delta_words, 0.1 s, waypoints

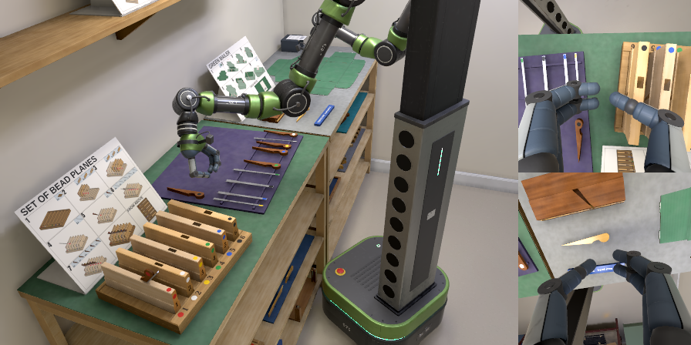R 171 799 1964, -11 99 6, 49 0 87, 24, tips 0 -21 145, 12 20 146, -12 20 146. L -207 778 1169, 41 90 -13, -46 8 -88, 12, tips 0 15 129, 12 -14 130, -12 -14 131. Base. Camera 972, -4 55 83, 100 8 0

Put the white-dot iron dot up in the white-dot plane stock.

R near 1 tipaway 0 open 1t500500500i500500500m500499500 L near 1 tipaway 0 close 1t500500500i500500500m500500500 B514475500
